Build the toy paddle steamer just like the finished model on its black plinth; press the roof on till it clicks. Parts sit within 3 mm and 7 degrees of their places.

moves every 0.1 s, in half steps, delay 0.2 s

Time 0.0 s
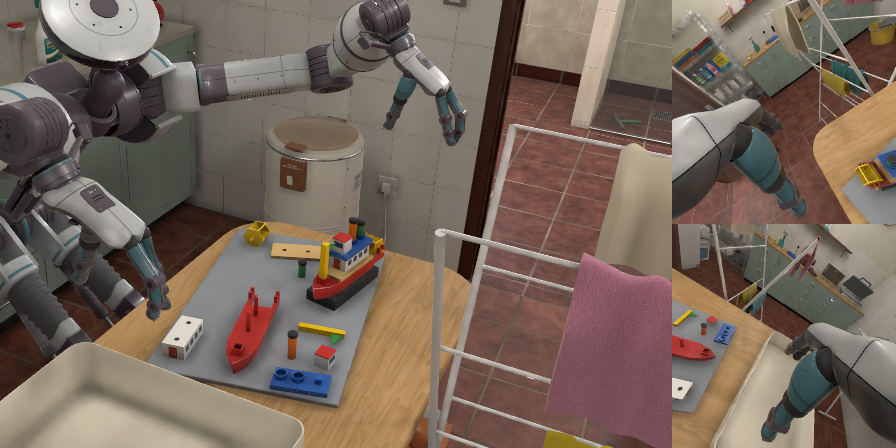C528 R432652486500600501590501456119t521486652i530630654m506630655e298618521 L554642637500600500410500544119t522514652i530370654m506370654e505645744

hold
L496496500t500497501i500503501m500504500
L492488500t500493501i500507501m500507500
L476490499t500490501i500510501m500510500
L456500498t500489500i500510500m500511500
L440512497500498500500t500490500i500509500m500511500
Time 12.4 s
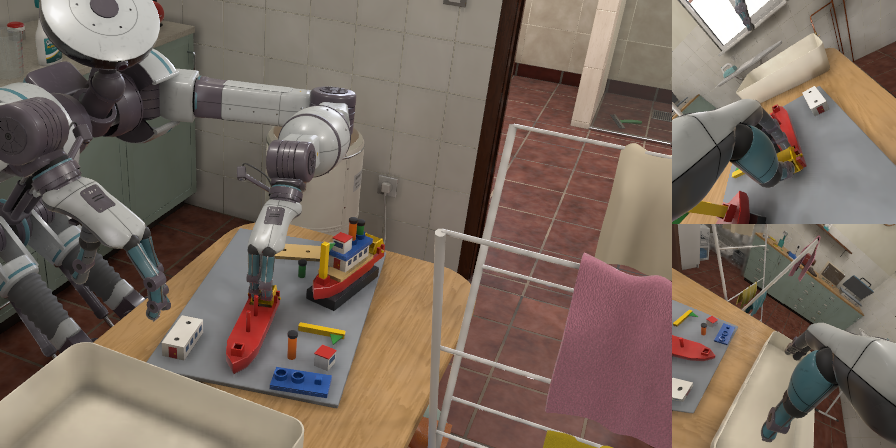C528 R432652486500600501590501456119t521486652i530630654m506630655e298618521 L478701568497600491511510599020t522463653i530424655m506421654e508662709

L500496500
Lt500501500i500499500m500498500
L500496500i500499500
L500492502t500505500i500494500m500494500
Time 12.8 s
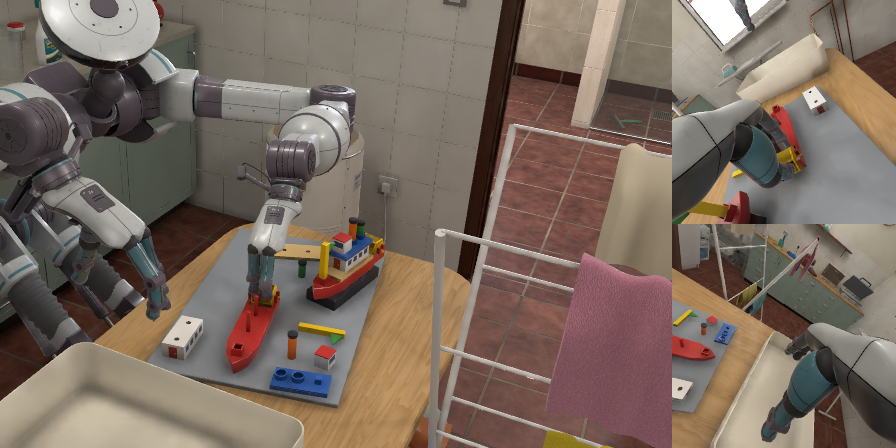C528 R432652486500600501590501456119t521486652i530630654m506630655e298618521 L478700568497600491511510599023t522464653i530422655m506420654e508661709

L502484504t500510500i500487499m500490500
L503470512t500508500i500490499m500492500
L507460524t500503500i500495500m500497501
L512468543
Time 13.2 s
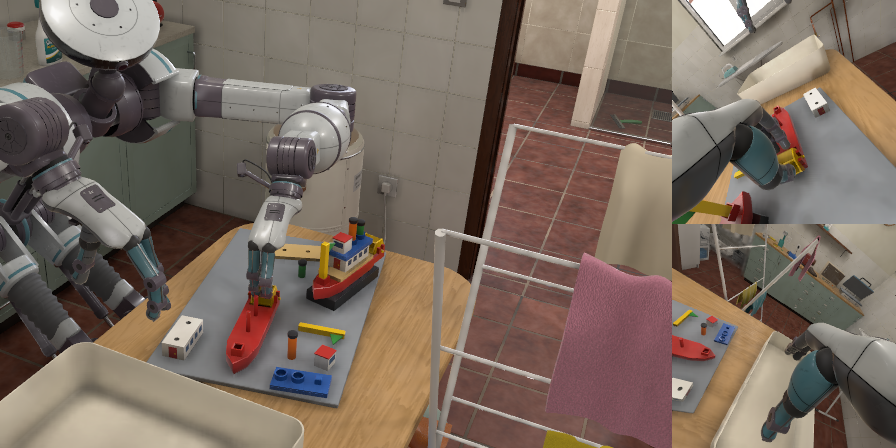C528 R432652486500600501590501456119t521486652i530630654m506630655e298618521 L478698568497600491511510599034t522469653i530416655m506414654e508660709

L517484555e503494558
L516500545i500501500e501500548
L509508527e500504528
Le500500508
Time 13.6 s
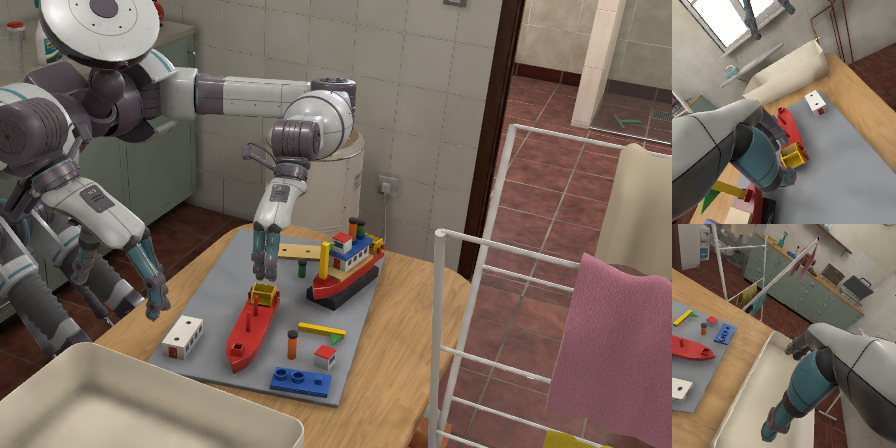C528 R431652486500600501590500456119t521486652i530630654m506630655e298618521 L480692576498599490511510599041t522473653i530411655m506411655e508658717

L500504500
hold
hold
hold
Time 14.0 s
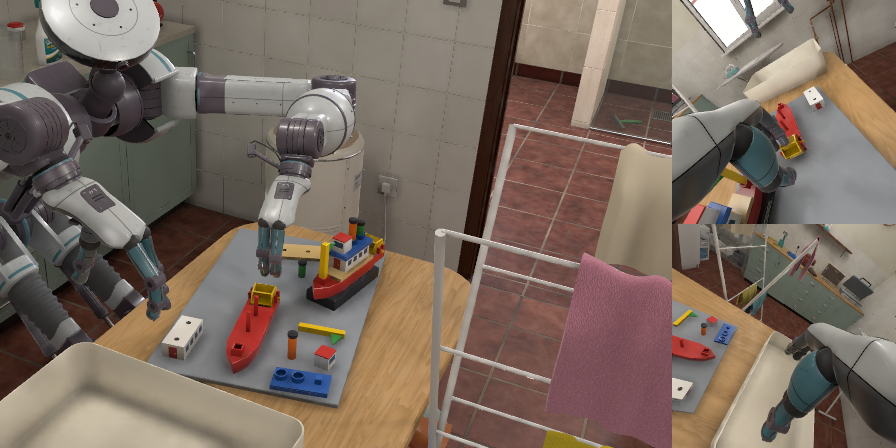C528 R432652486500600501590501456119t521486652i530630654m506630655e298618521 L481693580497600490511510599041t522472653i530411655m506411655e508658721

Lt499505501i499494501m500505497
Lt499517502i497481502m500521484
Lt500527502i494472501m501532462
Lt500534498i493468497m502527452
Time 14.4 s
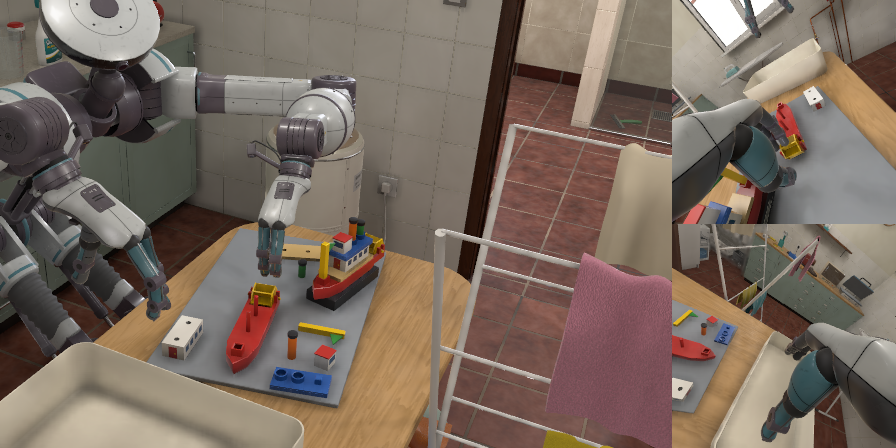C528 R432652486500600501590501456119t521486652i530630654m506630655e298618521 L481693580497600491511510599042t522473653i530410655m506412654e508658721

Lt501525496m502512463
Li497489497m501502478
Li499497499m500500490
Lt500502500m500500495
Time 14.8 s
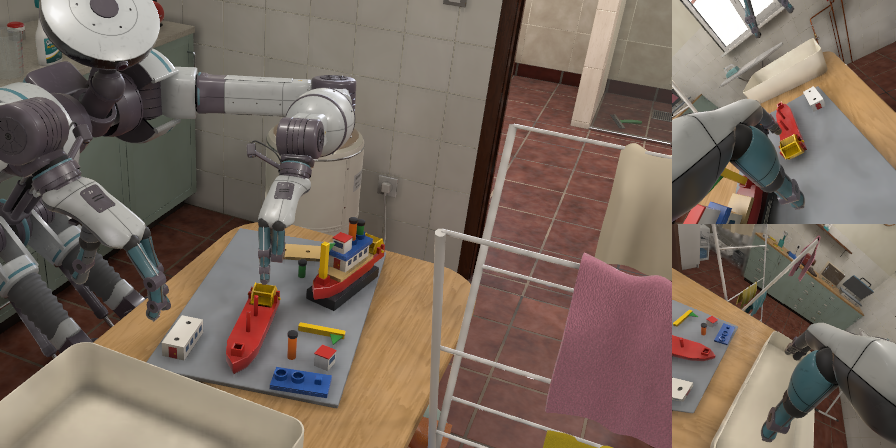C528 R432652486500600501590501456119t521486652i530630654m506630655e298618521 L481693580497600491511510599079t521509653i522374654m508446604e508658721

Lm500500498
hold
L500498502500502500500t500493502i500502501
L502490504500512500500t500490502i500505502
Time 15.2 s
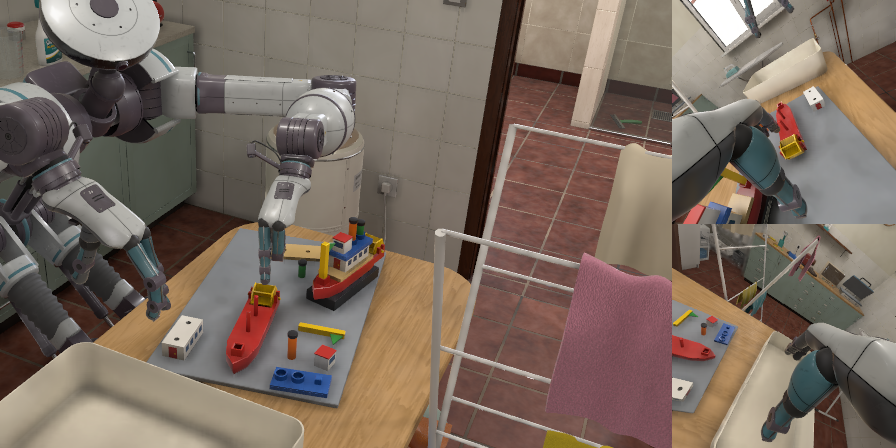C528 R432652486500600501590501456119t521486652i530630654m506630655e298618521 L481693580497600491511510599086t522514652i521371653m508445594e508658721

L503482510500528500500t500488501i500508501
L509482525502546500500t500489500i500510501
L514490539504560500500t500490500i500509500
L516496543504568500500t499490500i500507499
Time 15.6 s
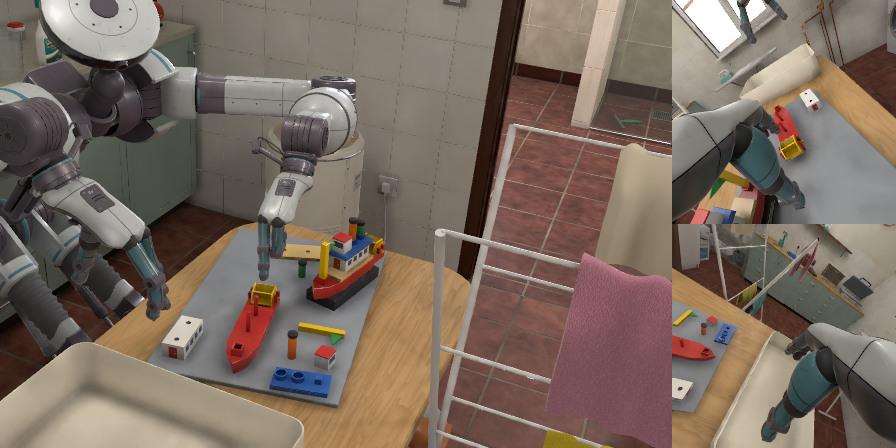C528 R431652486500600501590501456119t521486652i530630654m506630655e298618521 L482691581497600491521510597072t522504654i521377655m508445593e508659721

L514502541502572498500t500490499i500507499e499526474
L514504539502572498500t500491495i500508499e498518464
L512506537504572498500t501493494i500509496e498510456
L510506537504572498500t500497496i500505499e497506450
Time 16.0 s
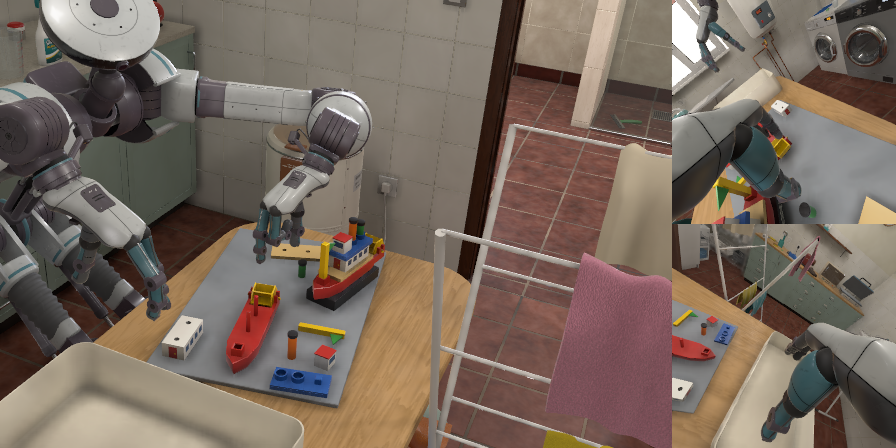C528 R432652486500600501590501456119t521486652i530630654m506630655e298618521 L484690589495600494564508577054t521491653i521389655m508445593e508665718

L510508535504572496500t499499498i500505494e497502448
L510506533504572496500t499499498i500503496e495496446
L510508535504572496500t500496497i500503500m500500499e495496448
L510506535504572496500t499500499i500500499e496472458
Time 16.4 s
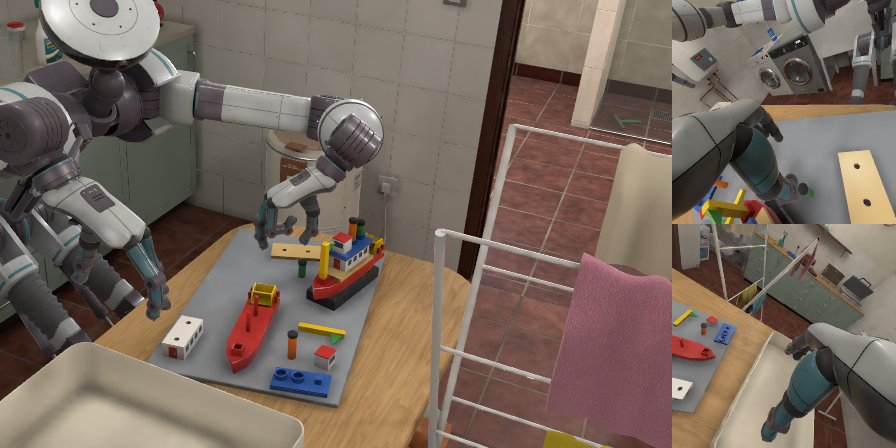C528 R432652486500600501590501456119t521486652i530630654m506630655e298618521 L487691597495600497594506534042t522485648i522398652m508445593e507668710

L510508533504572496500t497501500i500500498e498444468
L510506533502570494500t500502500e497420478
L508508535502570494500m500500501e495414486
L510508537500572496500e491408485
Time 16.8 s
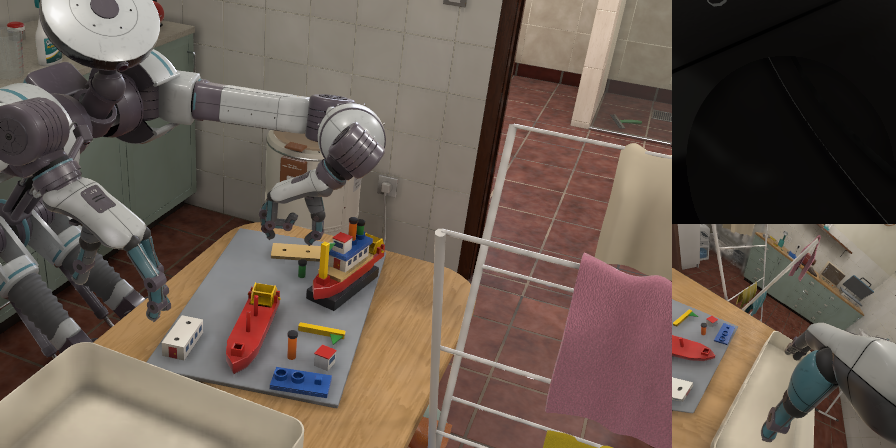C528 R432652486500600501590501456119t521486652i530630654m506630655e298618521 L489693605496600500598504481039t520483646i522401648m508445592e507662702

L512510537500572496500t501500500e489410489
L512512537500572496500e486410495
L510518539500572496500e484414501
L512516537498570496500e480406505
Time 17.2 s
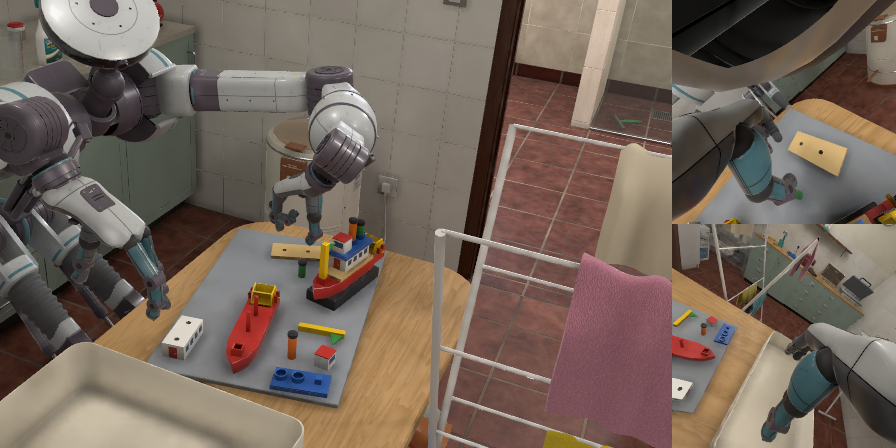C528 R432652486500600501590501456119t521486652i530630654m506630655e298617521 L491695611498600500580501440040t521484646i522400647m508445593e505644700

L512522539498570498500e482424507
L510528533498568498500e483438509
L507538524500560498500e491468510
L503534512500542498500e498492504
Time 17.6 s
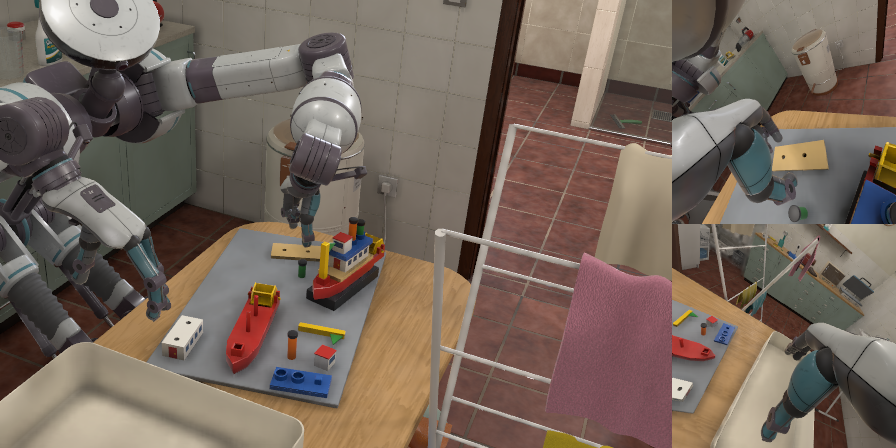C528 R432652486500600501590501456119t521486652i530630654m506630655e298618521 L494699620500600498532498405040t522484646i522400647m508445593e502627701

L502530506500522498500e502506502
L502518502500510498500
L500508500
L500502500
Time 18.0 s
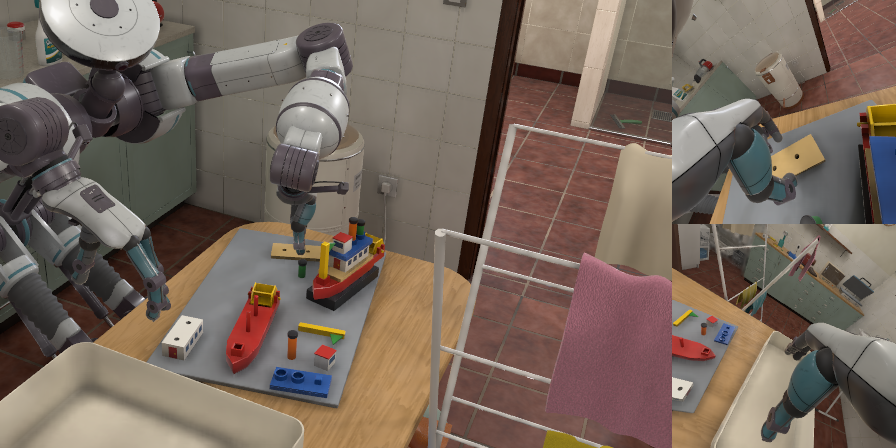C528 R432652486500600501590501456119t521486652i530630654m506630655e298618521 L494706623500600497500497400040t522484646i522400647m508445593e501624702

L500502500498500500500
hold
L500500500500500500500
hold
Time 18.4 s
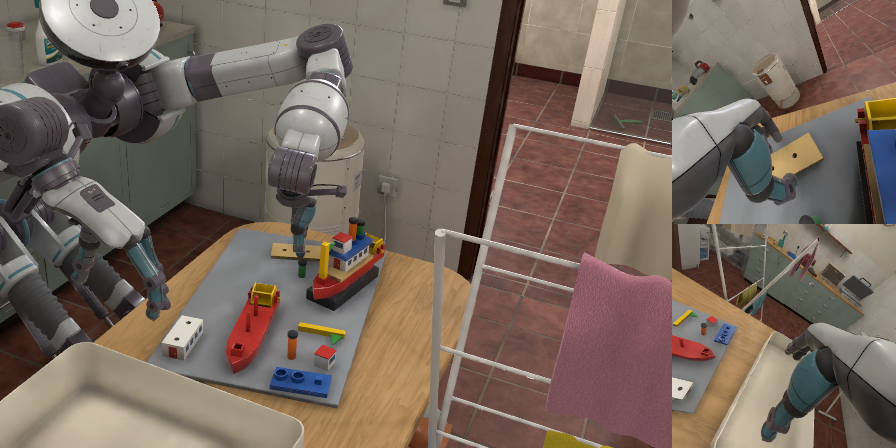C528 R431652486500600501590501456119t521486652i530630654m506630655e298618521 L494708623500600497498497400040t522484646i522400647m508445593e501624702

L500500500
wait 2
L500502500
L500504498502500500500
L500506498
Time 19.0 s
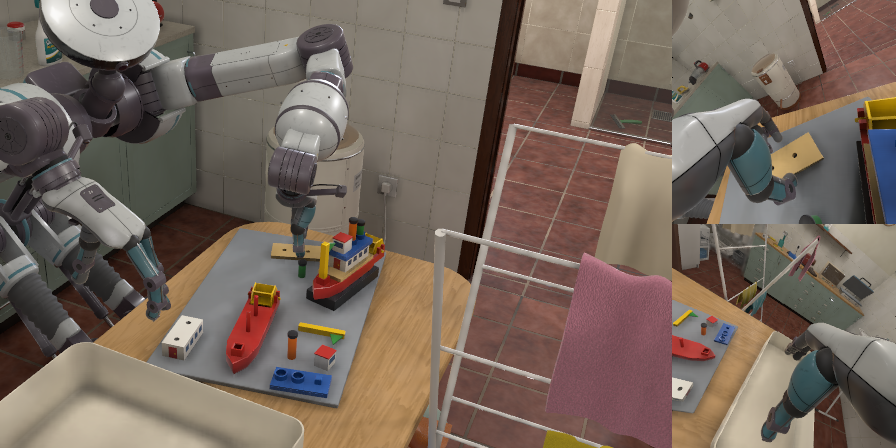C528 R432652486500600501590501456119t521486652i530630654m506630655e298618521 L494708623500600497498497400040t522484646i522400647m508445593e501624702

L500508498
L500508500
L500508500
L500506500
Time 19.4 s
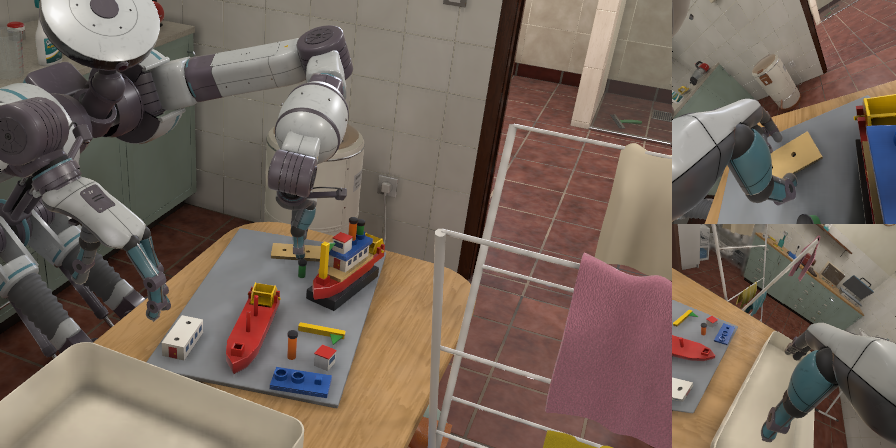C528 R432652486500600501590501456119t521486652i530630654m506630655e298618521 L495709623500600498498498400040t522484646i522400647m508445593e501625701

L500506500
L500506500
L500506500
L498506500
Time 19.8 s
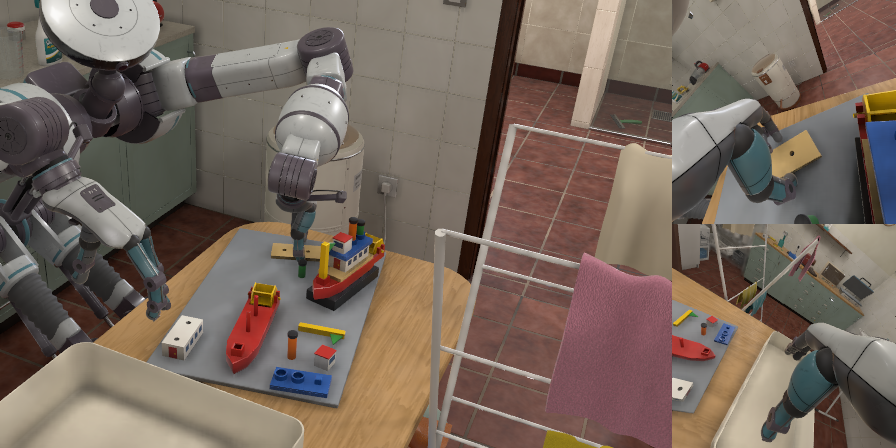C528 R432652486500600501590501456119t521486652i530630654m506630655e298618521 L495710623500600498498498400040t522484646i522400647m508445593e502626701

L498506500
L500500500
hold
hold
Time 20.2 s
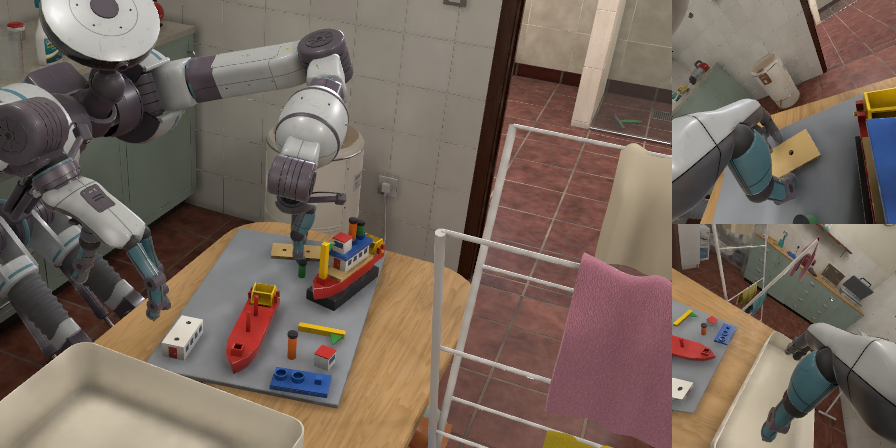C528 R432652486500600501590501456119t521486652i530630654m506630655e298618521 L495711623500600498498498400040t522484646i522401647m508445593e502627701

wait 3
L500504500t501497495i501503495
L500506500t502495492i502505492
L500508500t502496492i502504492
L500508500t502496492i502504493
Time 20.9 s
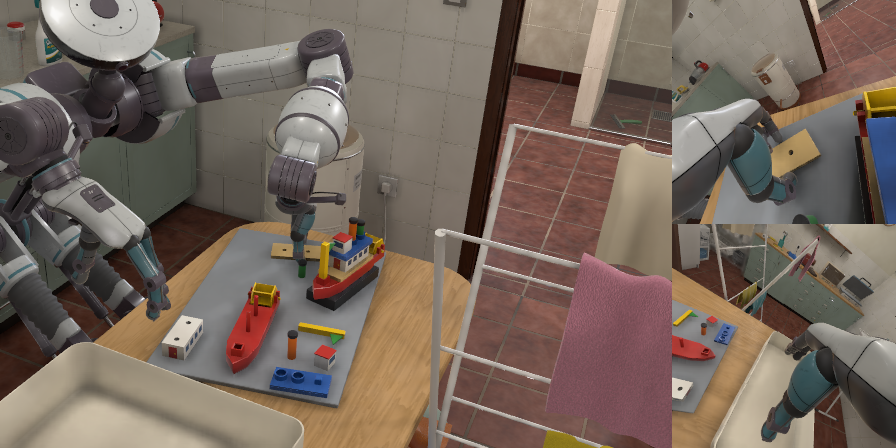C528 R432652486500600501590501456119t521486652i530630654m506630655e298618521 L495712623500600498498498400037t522481643i523403644m508445593e502627701

L500508500t501496495i501504496
L500506500t500496497i500504498
L500506500t500499500i500500499
L500508500t500497502i501504499m500500498
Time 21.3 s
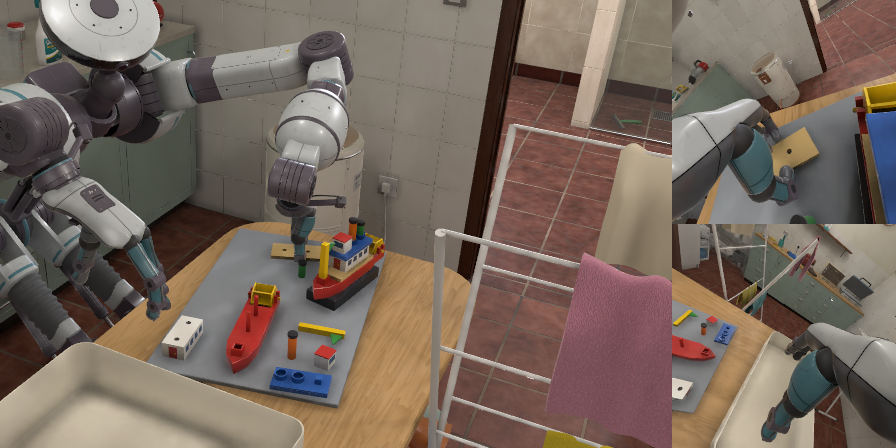C528 R432652486500600501590501456119t521486652i530630654m506630655e298618521 L495713623500600498498498400029t524476634i525408636m508445593e502628701

L498508500t500491500i502510497m500501496
L500506500t500486498i502514496
Lm500500496
Lt500485495i502515495m500500496
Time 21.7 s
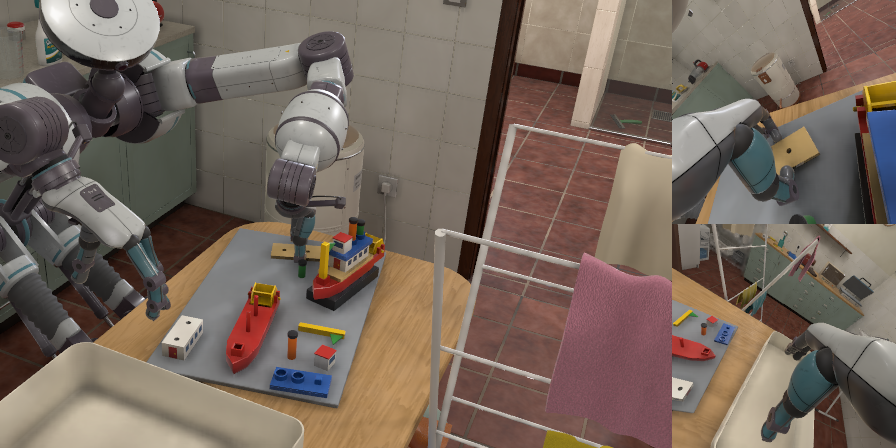C528 R431652486500600501590501456119t521486652i530630654m506630655e298618521 L494713623500600498499498400029t525476636i525408635m508446591e502628701

Lm500500496
L500504500m500500496
L500492500500496500500
L500476498500490500500i502514496m501500496
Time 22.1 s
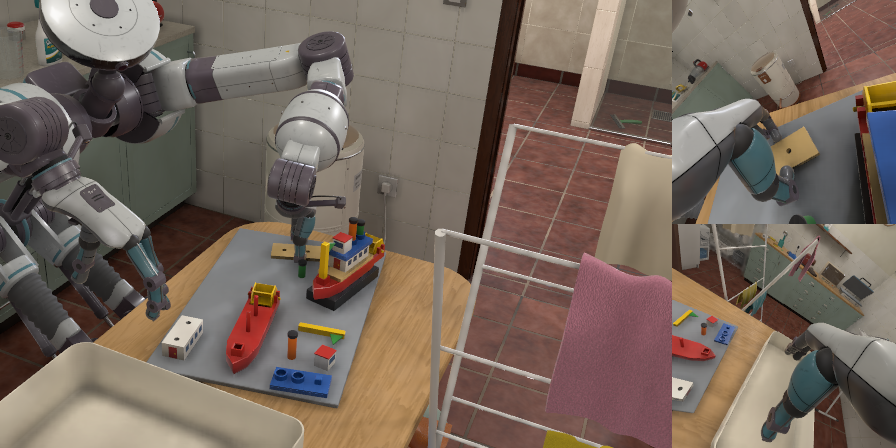C528 R431652486500600501590501456119t521486652i530630654m506630655e298618521 L495713623500600498499498400029t524476635i525408635m508446586e502628701

L498460492500474500500e492478494
L495454482500456498500m500500496e491476487
L492456467500442498500e491484477
L488466457502432500500m500499498e494496472
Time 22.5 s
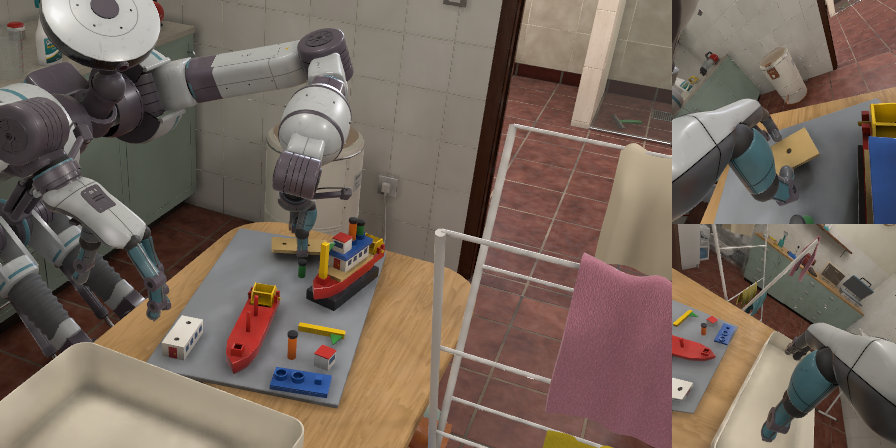C528 R432652486500600501590501456119t521486652i530630654m506630655e298618521 L494708622501600498513498401029t524476635i525408635m509446581e502626701

L489474453502428500500e495502474
L489480451500430500500e495500478
L491484453500430500500e497500488
L488486455500428500500e498498496
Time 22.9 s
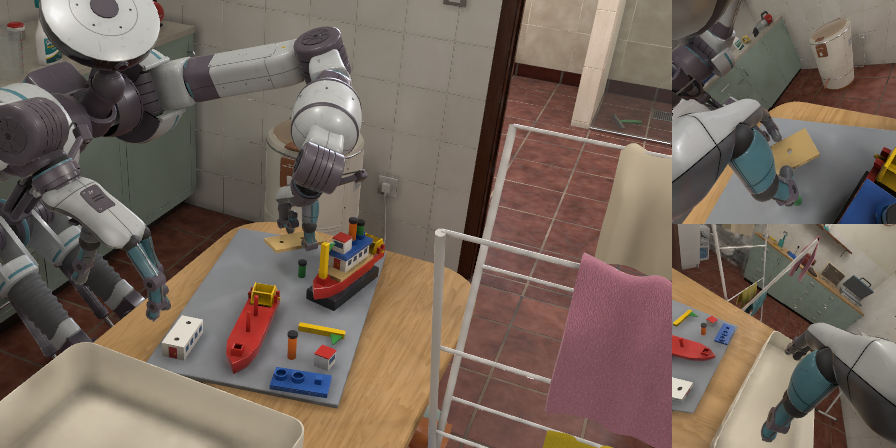C528 R432652486500600501590501456119t521486652i530630654m506630655e298618521 L492700613503600500559498419029t524476635i525408636m509445579e500624696

L488488455500428500500e500498504
L490488455498428500500
L492490458498428500500e515528523
L492490460500430500500e520546531
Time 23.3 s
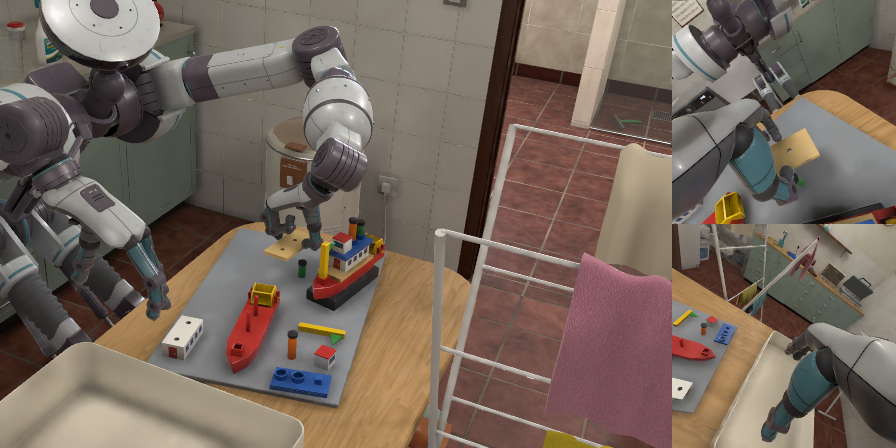C528 R432652486500600501590501456119t521486652i530630654m506630655e298618521 L489697603504600503592498460029t524476635i525408636m509445579e499623693

L492494460500430502500
L490494459498428502500e514526537
L490490459498428500500e512518543
L490492461498428500500e506498542
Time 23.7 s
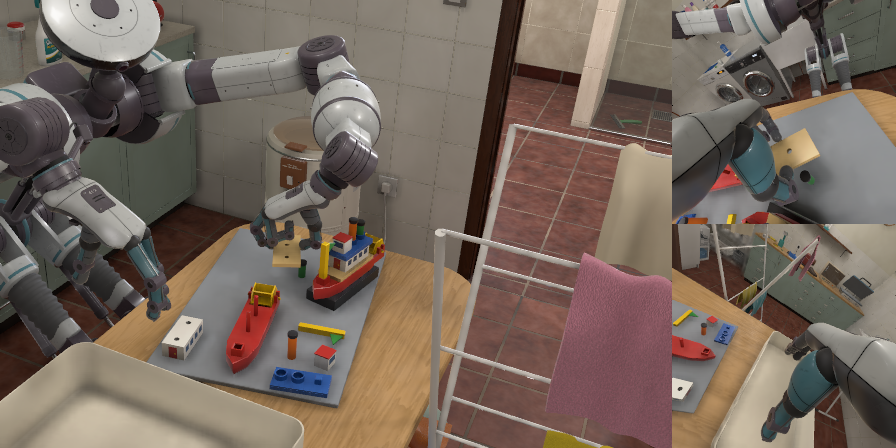C528 R432652486500600501590501456119t521486652i530630654m506630655e298618521 L488695594502600506599498511029t524476635i525408636m509445579e502629697

L490492461498428502500e498474538
L492492462498428502500e494466532
L492492462498428500500e494470532
L490492461498428500500e492468528
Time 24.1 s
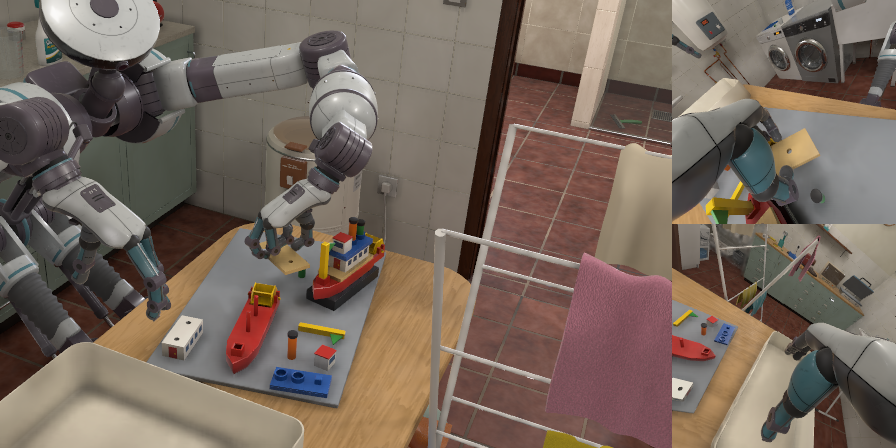C528 R432652486500600501590501456119t521486652i530630654m506630655e298618521 L485694586498600507579497561029t524476635i525408636m509445579e503628704

L490492461496428500500e483446517
L490492461496430500500e468416502
L490494461498430500500e449390483
L490494461498430500500e430374464
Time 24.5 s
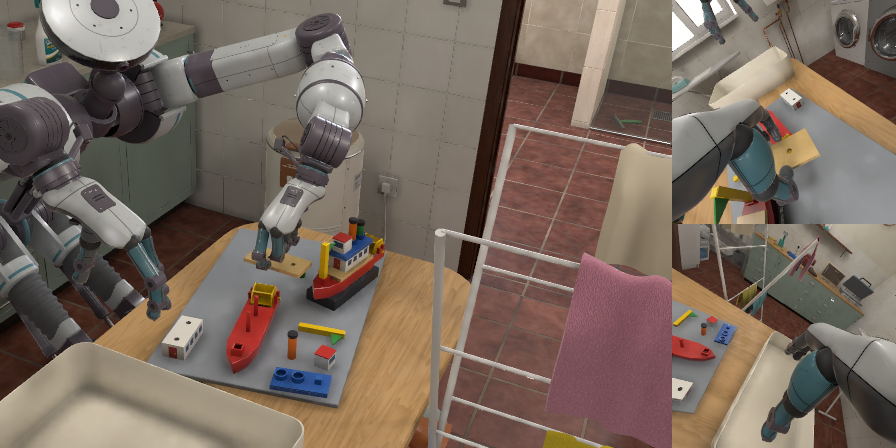C528 R432652486500600501590501456119t521486652i530630654m506630655e298618521 L483692577494600506537497593029t524476635i525408636m509445579e500619708

L490494465498440498500e418376453
L492494471498450498500e413388445
L495496476498454498500e425416450
L495496476498456498500e452452461
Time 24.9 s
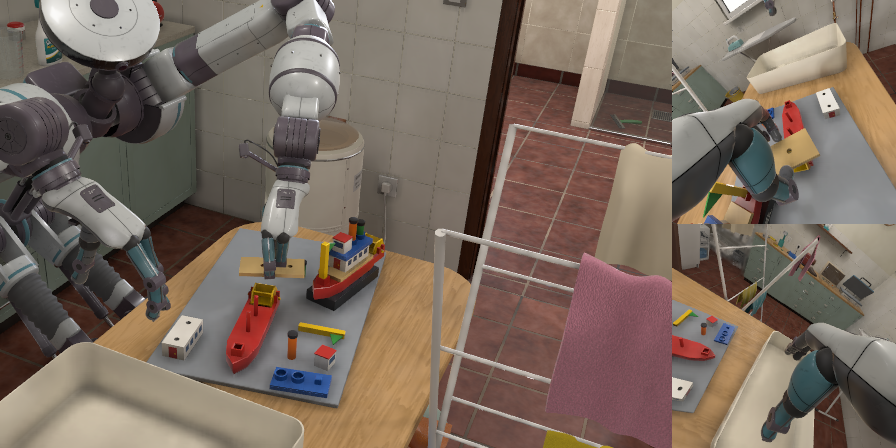C528 R431652486500600501590501456119t521486652i530630654m506630655e298618521 L481691569491600502491497600029t524476635i525408636m509445579e487595700

L495498476498456498500e474480470
L495498474498456498500e480490469
L492498469500452498500e478492461
L488494461500442498500e475494447
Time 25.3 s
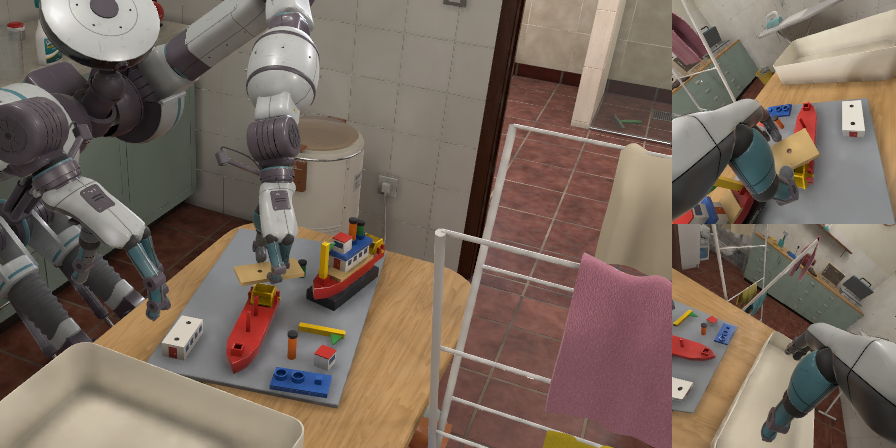C528 R432652486500600501590501456119t521486652i530630654m506630655e298618521 L480690564491600499459497591029t524476635i525408636m509445579e477584692

L487494453498434498500e482508435
L485496447498430498500e490526425
L485500443498432498500e499546418
L485508443500434498500e503562412
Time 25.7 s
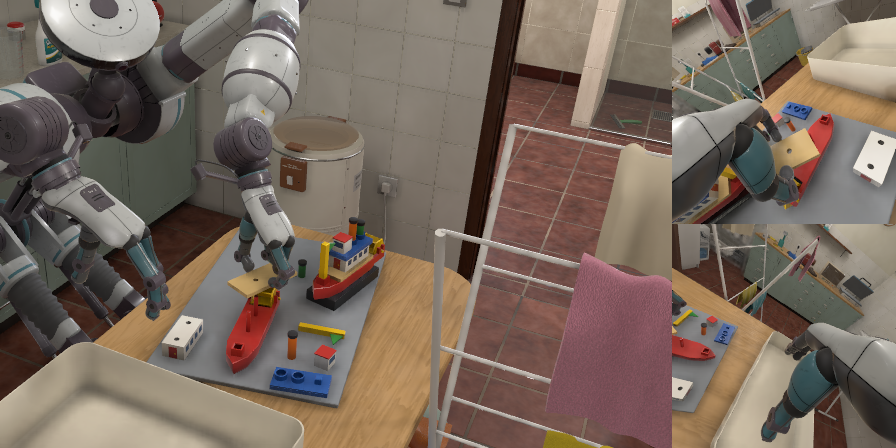C528 R431652486500600501590501456119t521486652i530630654m506630655e298618521 L478689555491599494424497565029t524476635i525408636m509445579e473585682

L487514453500444498500e504564422
L492520471500464498500e503550446
L495520488500480498500e504534470
L498514498e509526486
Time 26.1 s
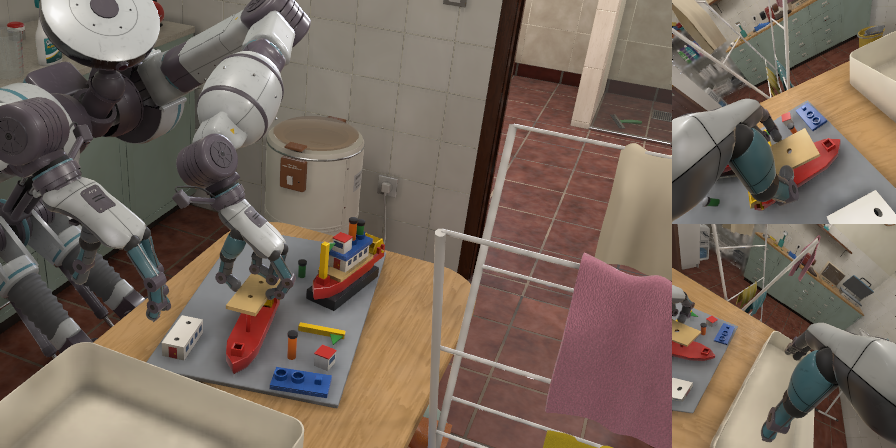C528 R432652486500600501590501456119t521486652i530630654m506630655e298618521 L475691544494599490403497526029t524476635i525408636m509445579e474596665

L500506500500498498500e508518492
Le506510498
hold
L500502500500500500500
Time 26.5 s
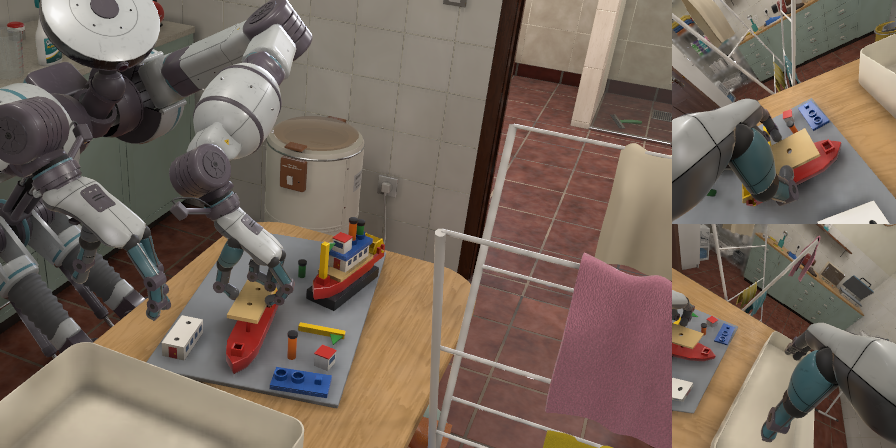C528 R432652486500600501590501456119t521486652i530630654m506630655e298618521 L475693543496599490402498520029t524476635i525408636m509445579e475602661

hold
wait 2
L498500500500498500500
L496502500502496498500e500508492
L496506500502496496500e506518492
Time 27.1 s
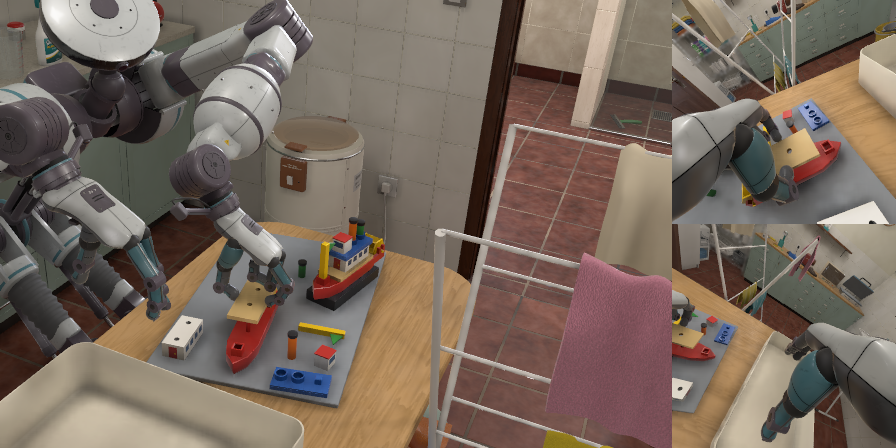C528 R432652486500600501590501456119t521486652i530630654m506630655e298618521 L475693543496599490402498520029t524476635i525408636m509445579e476603661

L498510500e510524493
L498512500e516528499
L500510500e516526501
L500512502e514526499
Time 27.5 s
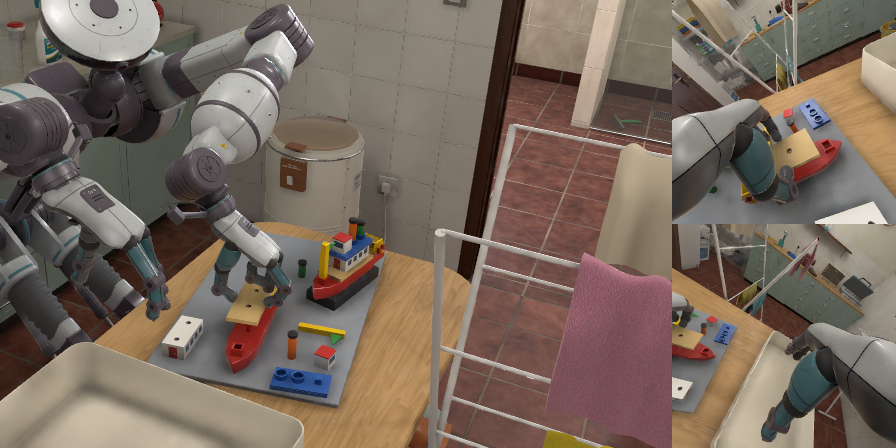C528 R431652486500600501590501456119t521486652i530630654m506630655e298618521 L474694543498600491401499517029t524476635i525408636m509445579e477606660

L500510500e516526503
L498512500e514528499
L500512500t502485495m500499500e514526501
L500512500e514530499
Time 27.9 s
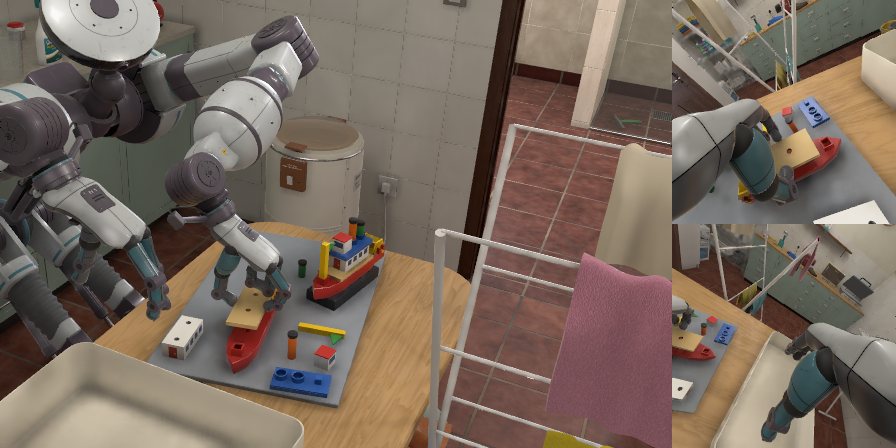C528 R432652486500600501590501456119t521486652i530630654m506630655e298618521 L474697543498600491402499517029t524476635i525408636m509445579e480612660

L500510500e512528499
L500512500e510524499
L498510498e504514496
L498512500e502508498
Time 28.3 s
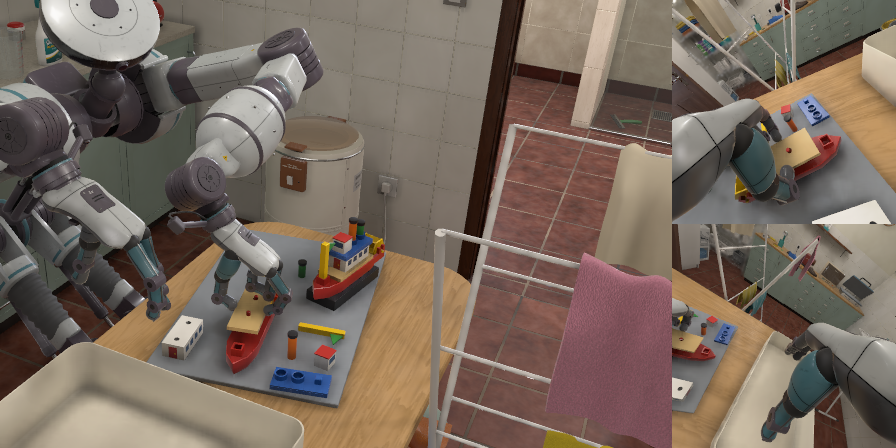C528 R432652486500600501590501456119t521486652i530630654m506630655e298618521 L474699544498600491401499517030t525476635i525407636m509444579e483618660

L498514500e500504498
L500512500e502508498
L500510500e508518500
L500510500e512526503
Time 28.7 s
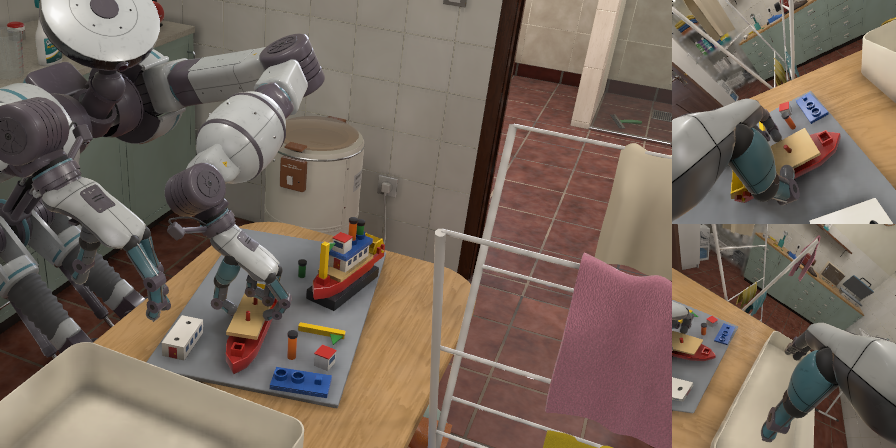C528 R432652486500600501590501456119t521486652i530630654m506630655e298618521 L474702543498600491402499517030t525476635i525407636m509444579e484620660

L500510500e510528499
L500514500e510528501
L500510498e504518496
L500510500t500485495i502514497e502506500
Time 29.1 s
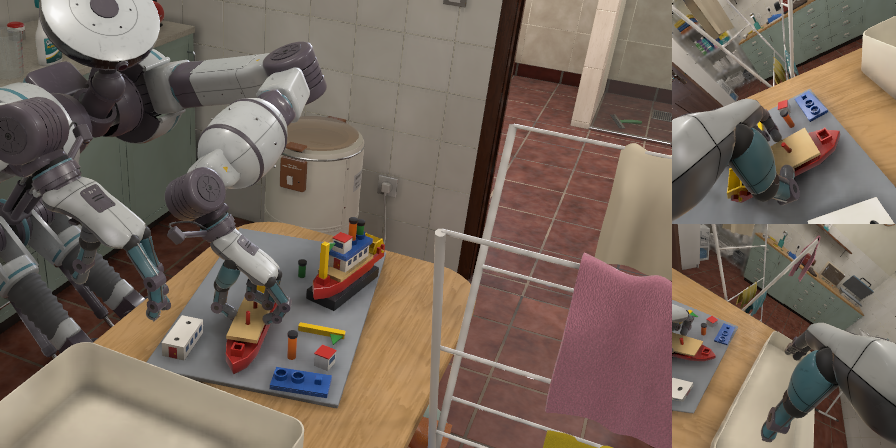C528 R432652486500600501590501456119t521486652i530630654m506630655e298618521 L474704543498600491402499517030t525476635i525407636m509444579e486625659

L500506500
L500506500
L500504500
hold
